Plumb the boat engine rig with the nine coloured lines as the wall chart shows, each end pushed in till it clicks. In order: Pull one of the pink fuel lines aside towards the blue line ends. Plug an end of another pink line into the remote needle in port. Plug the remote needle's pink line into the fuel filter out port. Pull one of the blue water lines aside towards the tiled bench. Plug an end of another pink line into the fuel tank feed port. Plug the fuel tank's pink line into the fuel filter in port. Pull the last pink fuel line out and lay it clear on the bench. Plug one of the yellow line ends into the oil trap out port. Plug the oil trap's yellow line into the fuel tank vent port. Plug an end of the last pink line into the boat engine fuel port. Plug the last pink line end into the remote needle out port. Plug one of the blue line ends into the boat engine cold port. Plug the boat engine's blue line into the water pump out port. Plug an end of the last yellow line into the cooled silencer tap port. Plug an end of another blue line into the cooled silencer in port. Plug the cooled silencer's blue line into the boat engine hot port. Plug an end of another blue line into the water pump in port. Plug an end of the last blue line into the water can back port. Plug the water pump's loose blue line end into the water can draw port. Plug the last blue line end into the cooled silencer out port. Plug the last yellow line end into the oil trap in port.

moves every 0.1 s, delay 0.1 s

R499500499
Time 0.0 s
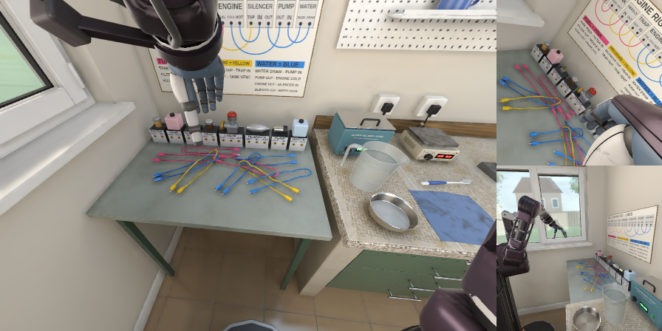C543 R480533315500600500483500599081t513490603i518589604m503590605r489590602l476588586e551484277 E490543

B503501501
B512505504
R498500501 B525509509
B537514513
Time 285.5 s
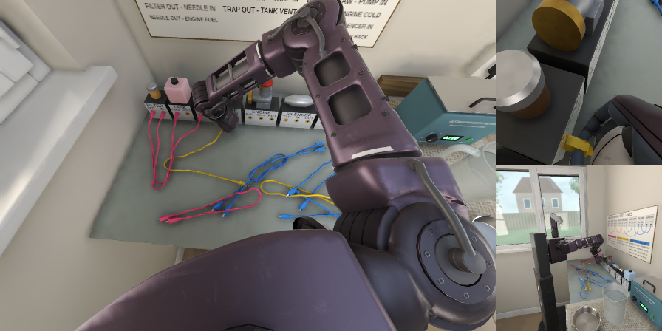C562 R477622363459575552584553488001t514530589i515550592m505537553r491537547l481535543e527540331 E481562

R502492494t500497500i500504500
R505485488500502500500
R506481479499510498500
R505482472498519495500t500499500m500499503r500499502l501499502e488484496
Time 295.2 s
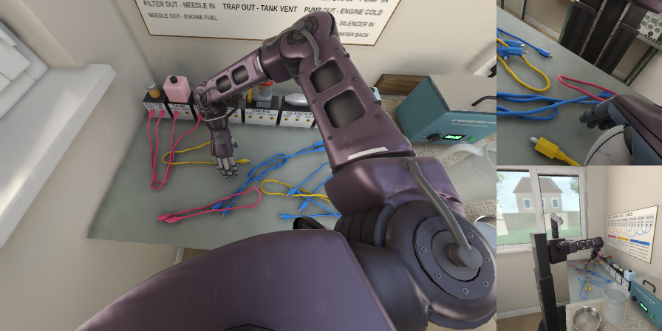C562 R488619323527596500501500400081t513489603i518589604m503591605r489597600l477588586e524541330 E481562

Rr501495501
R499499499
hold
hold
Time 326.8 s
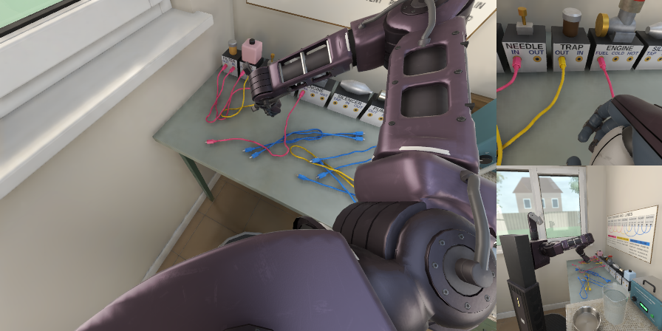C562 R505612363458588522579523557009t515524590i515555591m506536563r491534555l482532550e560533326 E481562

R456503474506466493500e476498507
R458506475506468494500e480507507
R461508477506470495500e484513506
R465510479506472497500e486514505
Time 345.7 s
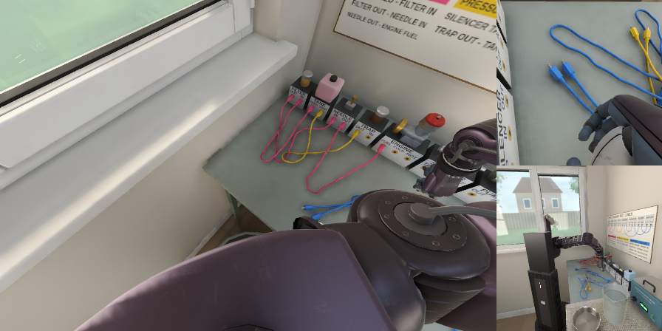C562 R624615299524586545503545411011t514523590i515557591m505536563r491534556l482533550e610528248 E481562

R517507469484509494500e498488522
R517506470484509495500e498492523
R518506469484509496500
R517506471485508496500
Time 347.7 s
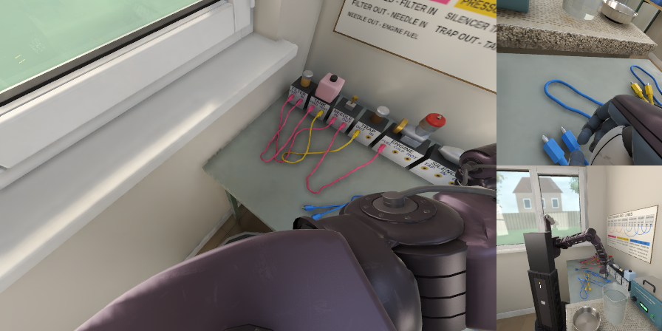C562 R639622281526595519513516402002t515529588i515551589m505536561r491534555l482533549e609524259 E481562

R502515501t501506498i501493497m500500499r500500499l500500499
R497511496t500493503i499506503m500500502r500500501l500500501
R495504491
R493501487i498509505
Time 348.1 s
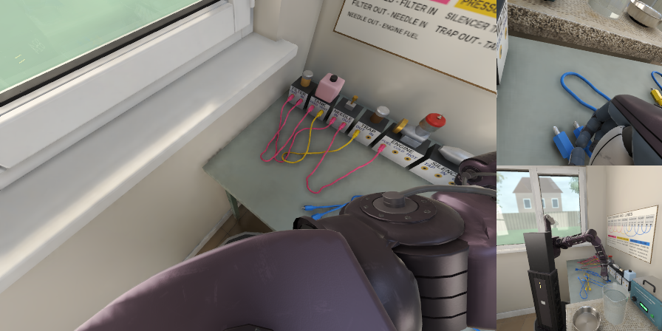C562 R639626280519596522523517404002t515528589i516548589m505536562r492534555l482533550e610525260 E481562

R494502486i498508504
R494502487i498509505
R494500488i498509504
R496492492e498493490
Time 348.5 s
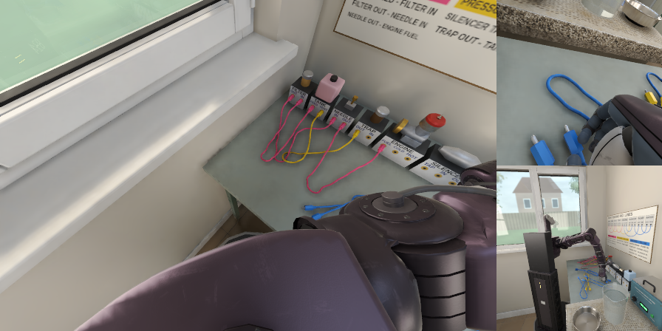C562 R637626275519596522523517404007t515525590i515554591m505536563r491534555l482533550e609523258 E481562

R497484495500501499500e497490488
R493481494500501496500i500497499
R488485488500501492500
R485491486500502490500i501496499
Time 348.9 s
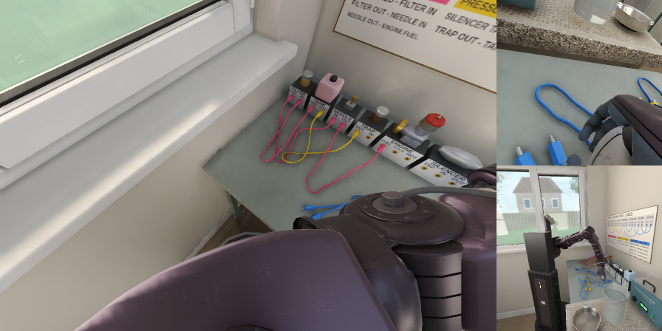C562 R636621272523595522522517404009t515525590i514557593m505536563r491534555l482533550e608520254 E481562

R485496487500502490500
R490498491
hold
hold
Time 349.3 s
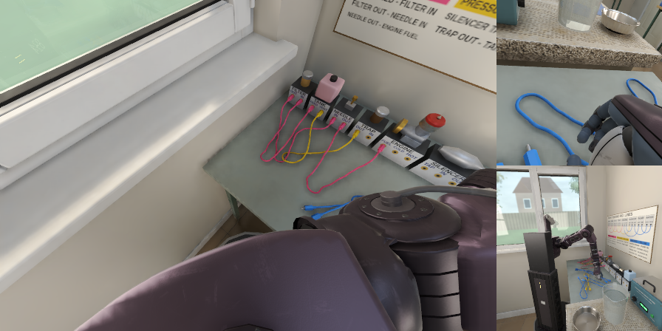C562 R632619267533592522522514404008t515525590i515554592m505536563r491534555l482533550e607517253 E481562

hold
R505499514500505499500t499499500i499501499
R510498525499510499500
R508498522499509500500i500501500
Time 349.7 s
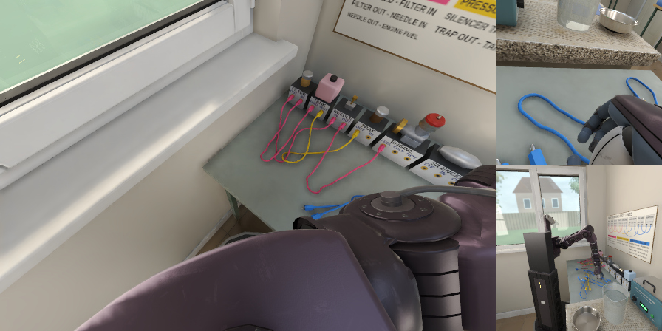C562 R634619272535592519516514402008t514524590i515555591m505536563r491534555l482533550e608519256 E481562

R502499510500504500500
hold
hold
hold
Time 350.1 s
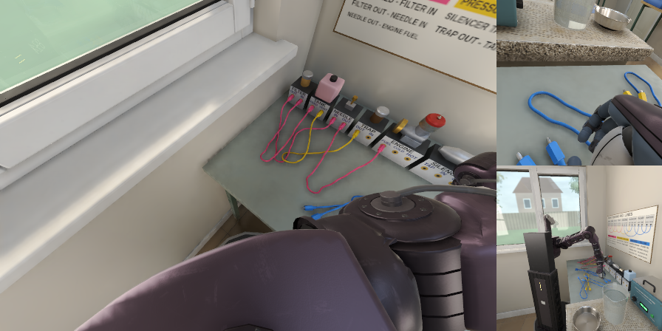C562 R635619274536592518513514402009t514524590i515555592m505536563r491534555l482533550e608520257 E481562

R506509502
R512518502
R512521502
R508519501
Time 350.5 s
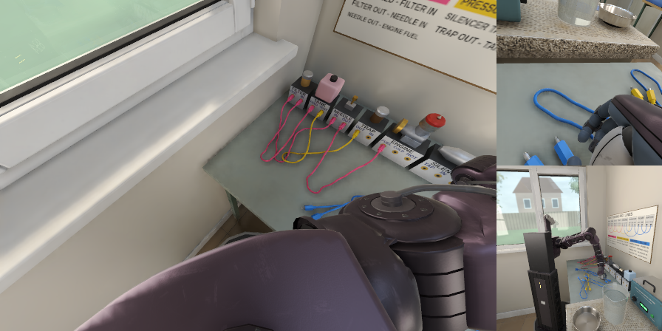C562 R638625274536592518513514402009t514524590i515555592m505536563r491534555l482533550e609524260 E481562

R503515501
R500512500
R499507500
hold
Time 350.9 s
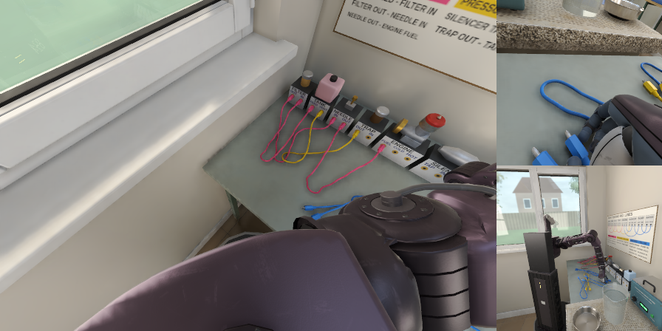C562 R640629274536592518513514402009t514524590i515554591m505536563r491534555l482533550e610527263 E481562

hold
Ri500497501
hold
R498503502i500497501
Rt501505499i500498500m500500499
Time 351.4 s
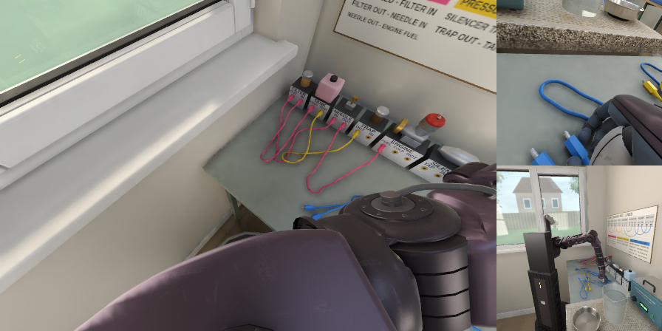C562 R640629274536592517513514402008t514524590i515552590m505536563r491534555l482533550e610528263 E481562

Rt501514494i501491495m500500498r500500498l501500498
Rt502521489i503484491m500500497
Rt502520489i503484490m500500497r500500497l501500498
R499502502i504483490m500500497l501500498
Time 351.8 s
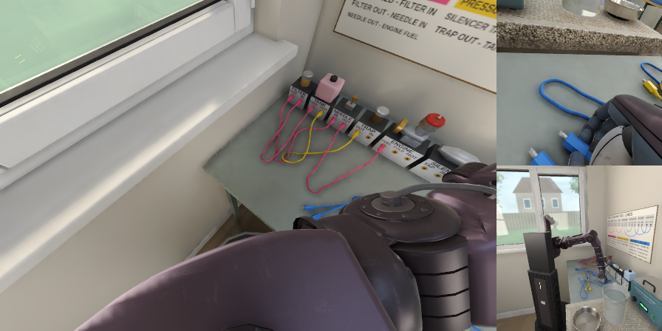C562 R640629274536592517513513402001t514530588i515550589m505536560r492534554l482533548e610528263 E481562

Ri504482489m500500497r500500498
Rr500500498l500500498
Rm500500497r500500498l500500498
hold
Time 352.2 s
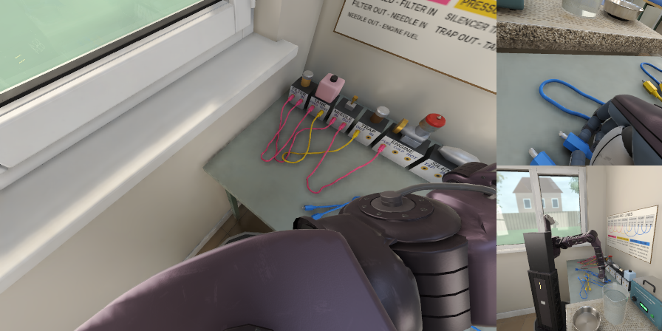C562 R640629274536592517513513402000t514530588i515550590m505536557r492534551l483533546e611528263 E481562

Rm500500498r500500498l500501498
hold
R499502502m500501498r500501498
R499498502
R499493501
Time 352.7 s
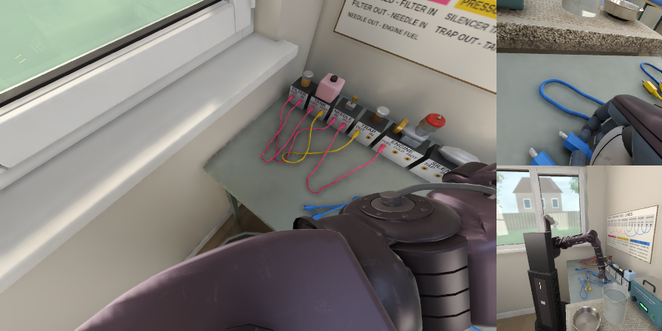C562 R640629274536592517513513402000t514531588i515550590m505537553r492534548l482534544e610528263 E481562

R499486501e499492489
R498478500t503513494i503484490m500501499r500501499l500501499
R498472500t502508497i502488493
R499471500t502505498i502491495
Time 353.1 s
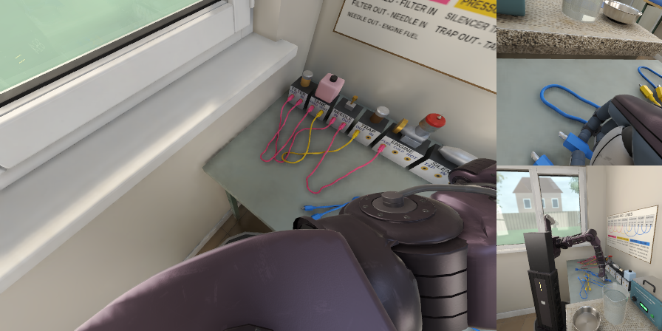C562 R639625275536592518513514402001t514530589i515550591m505538553r492535548l482534543e609525259 E481562

R499480500r499501499l500501499
hold
hold
Rt503510496i500490495
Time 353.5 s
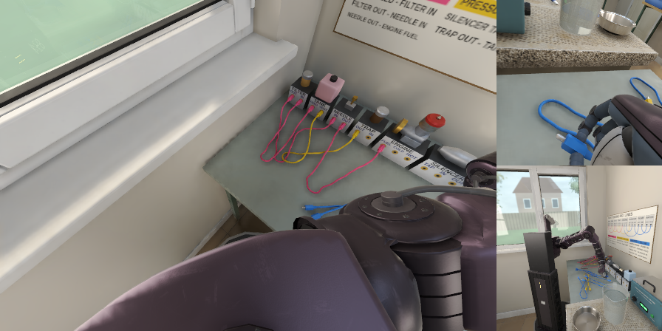C562 R639617275536592518513514402003t514528590i517549590m505538552r491536547l482536542e608519256 E481562

hold
R497489502501497501500
R494467506503493502500
R492447510505490503500
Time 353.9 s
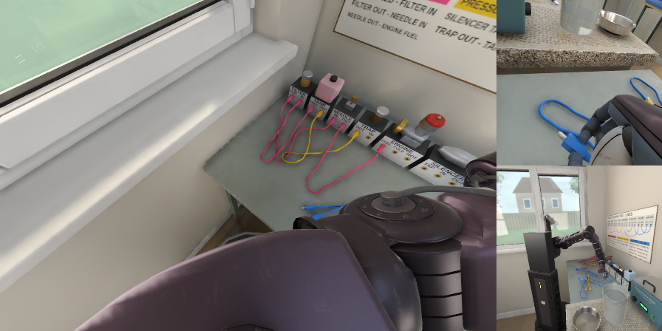C562 R639614275534592519515515402003t515528590i515549591m505538552r491536547l482536542e606515253 E481562

R489439512506488503500t502512495m500500501l500500501e478465465
R486443517507486504500t502514494i503488493
R480451526508484505500t502516492i503486491
R474465535508483507500t503518490i504484489
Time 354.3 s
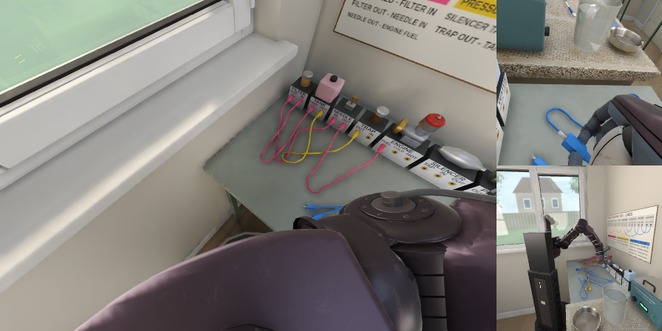C562 R635594280527591531528523407002t515528590i515549591m505538553r491536547l481536543e599505243 E481562

R469480543508482507500t503520488i504482487
R467495546507482507500t504521487i505481486
R468509544506483507500t503521487
R472519538505485507500
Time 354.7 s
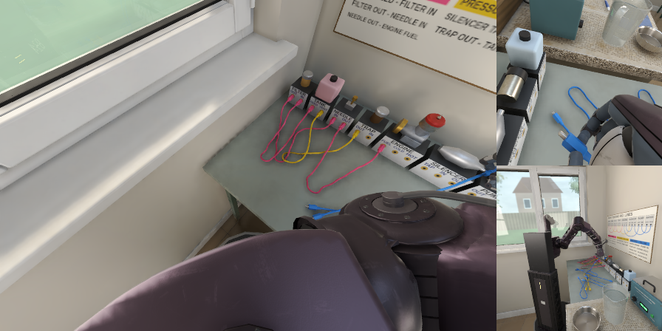C562 R624585296510589544547535419002t515529590i515549591m505538553r491536547l481536543e597502240 E481562

R477526530505487506500t503519489
R482530523504489505500t503517491i504483488
R487532517503492504500
R489533514502493503500t502514493i503486490m500500499l500500499
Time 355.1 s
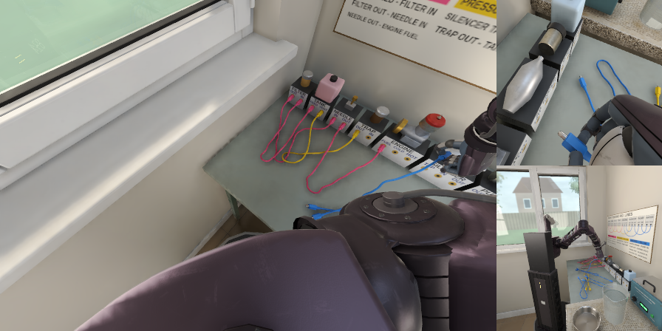C562 R613595310492586550558545432002t515529590i515549591m505538553r491536547l481536543e604511249 E481562

R490534512502494503500t501509497i502490494e512524516
R491534512502494503500t501511495i502488492e511524516
R491534512502494503500i502488493l501500500
R491533511502494502500i502488492
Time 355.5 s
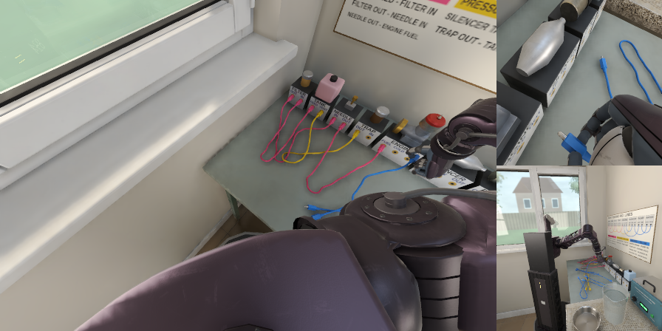C562 R609609315484584552561550439002t515529591i517549591m505538552r491536546l481536542e608520256 E481562

R490533512502494502500t503514493i500486491
R491527510501495502500t504516491i501484489m500500501
R495515505t503519489i504483487
Rt502518490i504483488
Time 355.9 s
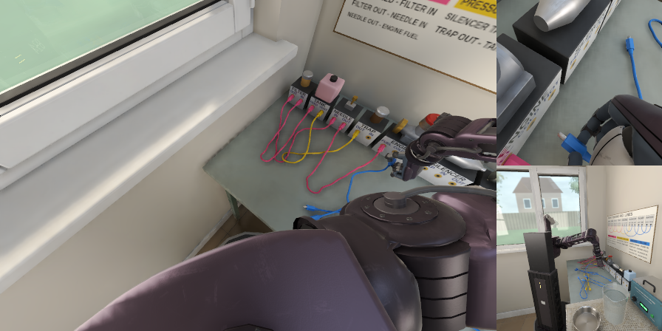C562 R606620319478583552564552444002t515529590i515549591m505538552r491536546l481536542e610526262 E481562

Rt502513493i503487491m500500499
Rt501509496i502490494
hold
hold
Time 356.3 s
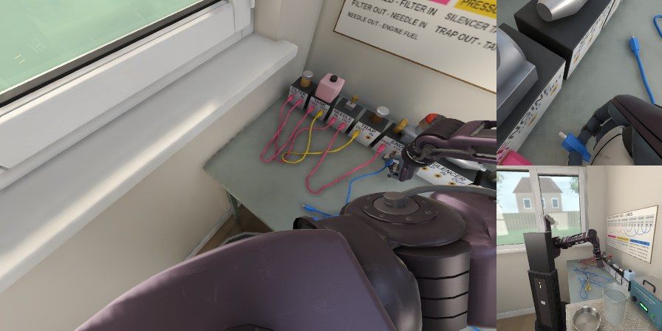C562 R606622319477583552564553444002t515529590i515549591m505538552r491536546l482536542e610526263 E481562

R505500508501495500500
R511500514501491500500
R512500515
R508500511
